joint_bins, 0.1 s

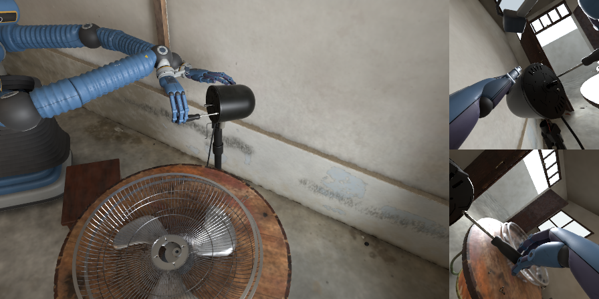R joints 155 49 -121 82 49 -110 91, 889 -623 863, -5 -47 -88, 19 -87 46, 20, tips 13 28 144, 25 63 143, 6 64 144, -10 53 137. L joints 127 -16 -94 36 84 -11 34, 1050 -468 807, 31 -66 -68, -67 36 -65, 17, tips 62 -120 84, 32 -153 119, -17 -152 126, -24 -142 126. Torso joints 12. Camera 765 -1476 1616, 23 65 -73, 96 -29 5

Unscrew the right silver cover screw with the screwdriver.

128 128 124 132 116 127 128 10 128 128 128 128 128 128 128 128 128 128 128 128 128 128 128 128 128 128 128 6 128 128 128 128 128 128 128 128 128 128 128 128 128
